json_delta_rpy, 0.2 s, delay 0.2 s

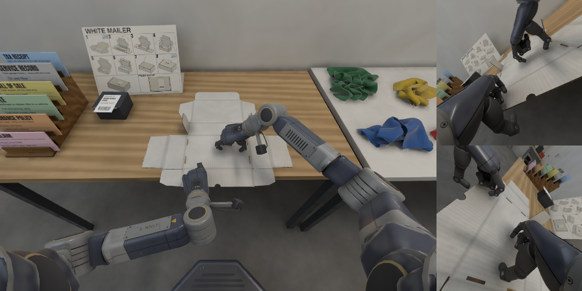R 549 -48 791, 14 -1 -99, 10 100 1, 42, tips 15 7 118, 15 85 119, 6 43 74, -10 40 66, -21 39 60. L 414 59 775, 37 7 -93, -91 -16 -37, 31, tips 16 -15 108, 16 -79 108, 6 -43 74, -10 -40 66, -21 -39 59. Base. Head 0 52. Camera 107 0 1376, 62 0 -78, 0 -100 0

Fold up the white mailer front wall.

{"right": {"position": {"x": 0.7, "y": -0.1, "z": -0.4}}, "left": {"position": {"x": 6.7, "y": 0.1, "z": 8.2}, "rotation": {"roll": 0.3, "pitch": -0.8, "yaw": 0.1}}}
